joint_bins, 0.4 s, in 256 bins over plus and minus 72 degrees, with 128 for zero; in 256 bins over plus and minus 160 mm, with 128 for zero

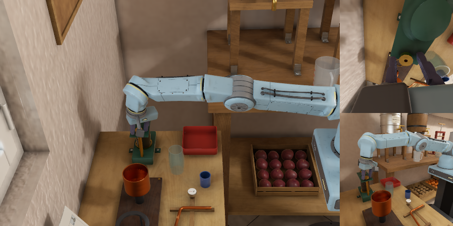R joints -3 76 -26 22 -3 86 30, 827 -30 170, 20 -8 -98, -86 -49 -13, 40. Torso joints 582. Camera 544 1181 1224, 10 -78 -62, -100 -7 -6

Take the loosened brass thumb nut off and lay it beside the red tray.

133 129 126 125 142 131 199 143 128
